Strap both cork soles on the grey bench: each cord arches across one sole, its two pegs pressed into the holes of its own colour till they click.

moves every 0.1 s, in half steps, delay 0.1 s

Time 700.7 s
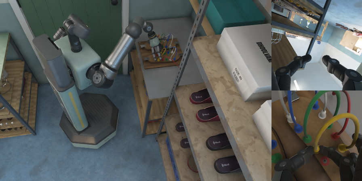C557 R563814541549582470465487407005t500487643i523578645m500510645r477577645e506721499 L342920527428507431568530433021t500520645i523399630m500481647r477398629e394840590

R500520496
R500522496
R500524496
hold
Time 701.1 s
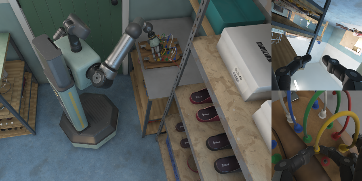C557 R563815542550581471465488407005t500488642i523578645m500511645r477577645e506722499 L342920527428507431568530433021t500520645i523399630m500481647r477398629e394840590

hold
R500510496
R500500496t500535476m500449454
R500498496t500527484i500506497m500458469r500507497
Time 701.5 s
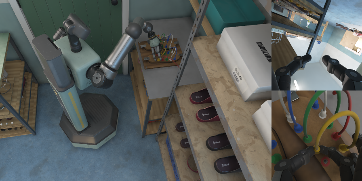C557 R563815542549582471465488407005t500488642i523578645m500511645r477578645e506722499 L342920527428507431568530433021t500520645i523399630m500481647r477398629e394840590

Rt500509496i500514492m500482491r500516492
Rt500496502i500521487m500503501r500520488
R500498496t500494502i500516490m500506501r500517488
Rt500494502i500510493m500506501r500511491
